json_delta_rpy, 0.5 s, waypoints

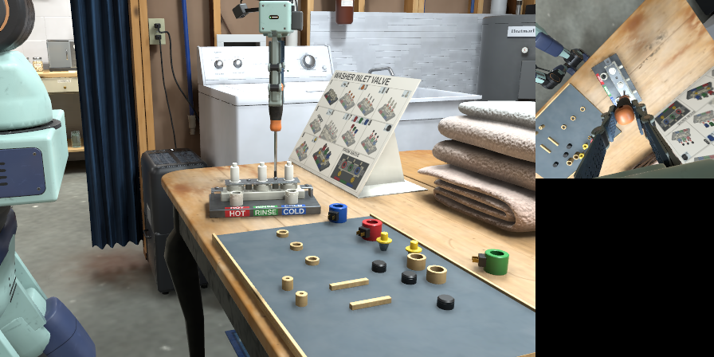R 507 297 1003, 0 2 -100, 43 90 2, 32. Camera 160 -765 1112, 28 93 -25, 96 -29 0

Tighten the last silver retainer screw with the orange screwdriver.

{"arm": {"position": {"x": -0.5, "y": -2.1, "z": -5.1}, "rotation": {"roll": -0.5, "pitch": 0.6, "yaw": -53.2}, "grip": 0.00}}
